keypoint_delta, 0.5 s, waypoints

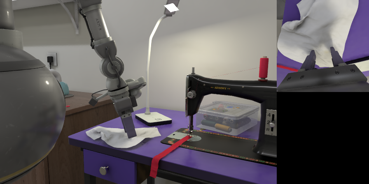R -30 267 825, 25 97 6, -22 0 98, 50. Camera 283, 0 16 99, 100 1 0

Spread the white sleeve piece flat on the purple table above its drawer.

R499487498502500497498501505
